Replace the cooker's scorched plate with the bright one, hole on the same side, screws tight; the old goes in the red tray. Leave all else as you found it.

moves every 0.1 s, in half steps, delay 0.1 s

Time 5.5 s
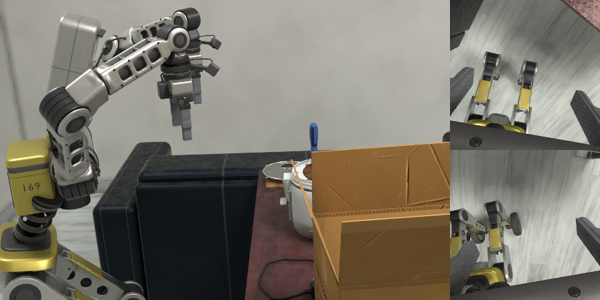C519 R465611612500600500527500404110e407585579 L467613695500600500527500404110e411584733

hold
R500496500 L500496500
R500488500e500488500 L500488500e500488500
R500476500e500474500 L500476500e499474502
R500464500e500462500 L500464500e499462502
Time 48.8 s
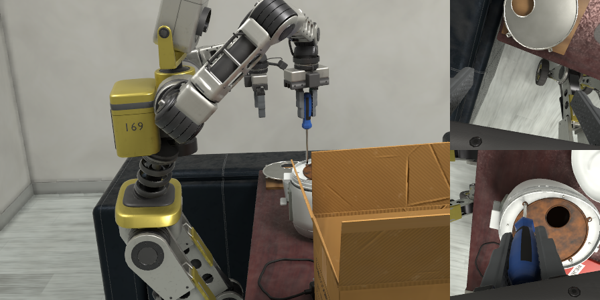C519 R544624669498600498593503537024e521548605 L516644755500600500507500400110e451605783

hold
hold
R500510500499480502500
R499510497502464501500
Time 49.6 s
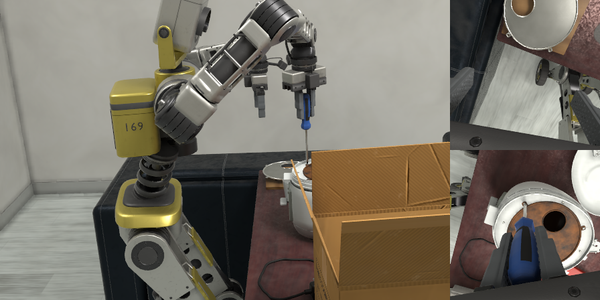C519 R543624668502600502585497553024e521548601 L515644755500600500507500400110e451605783

R505510506492438506500
R509508511489426509500
R506510508492410506500
R499510502497396501500e520526496
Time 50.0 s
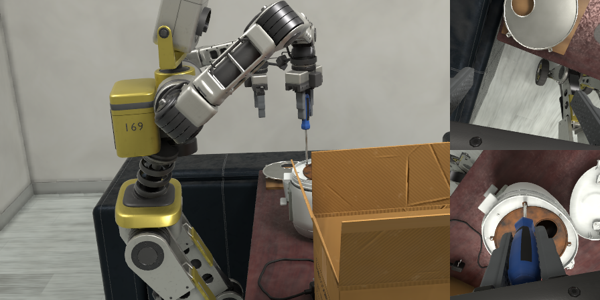C519 R543624669500600499557501582024e524552602 L516644755500600500507500400110e451605783

R496508499500390500500e516524488
R496508499499390502500e519526487
R497508497499388502500e519528487
R497508497499388502500
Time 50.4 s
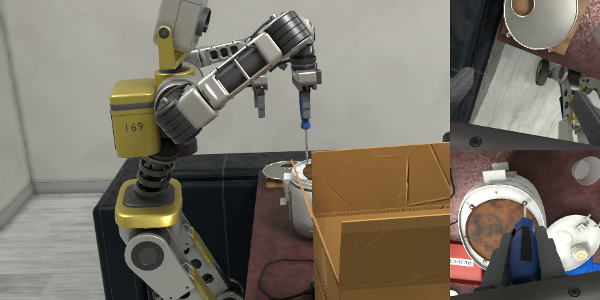C519 R543624669501600498483503599024e528557601 L516644755500600500507500400110e451605783

R497508497499388502500
R499508497499390502500
R499508496499390502500
R499508496497388501500
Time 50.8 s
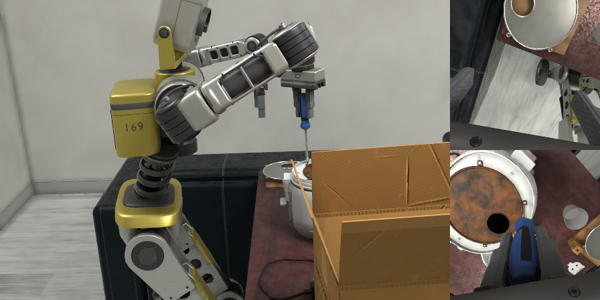C519 R543624669503600499417503556024e531563598 L516644755500600500507500400110e451605783

R499508496498388499500e512524489
R499508496497390501500
R501508496497390501500
R501508496497388501500
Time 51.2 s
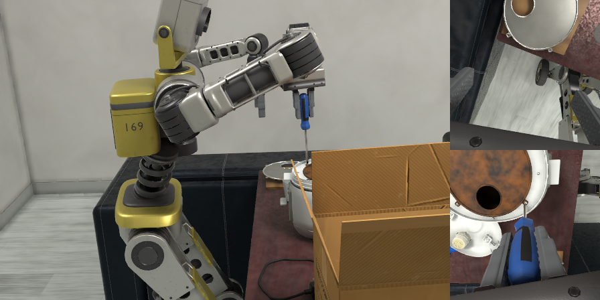C519 R542624668503600501402503479024e534568596 L516644755500600500507500400110e451605783

R501508496499388502500
R503508497500388500500
R503508497500390500500e508522496
R505508497498390499500
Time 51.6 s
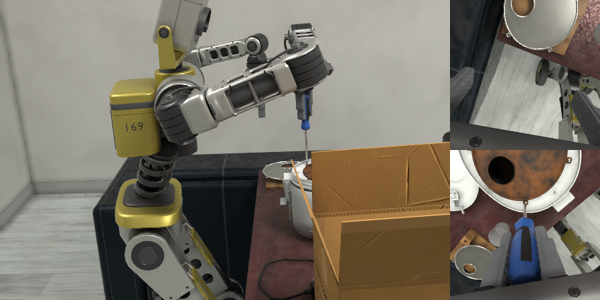C519 R543624668501600503457503410024e536575594 L516644755500600500507500400110e451605783

R504508499498388499500
R504508499498388499500
R504506501500388500500
R502506501500392500500
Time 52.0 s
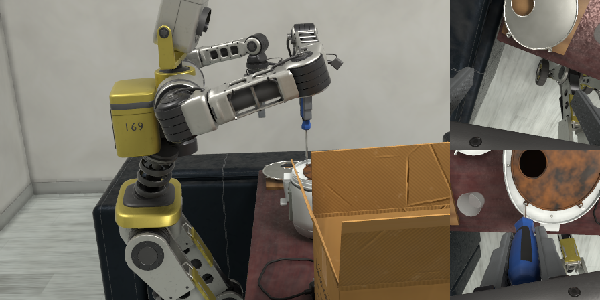C519 R543624667499600503536503407024e538579595 L516644755500600500507500400110e451605783

R502506501500404500500
R502506501500420500500
R502506501500452500500e501504503
hold
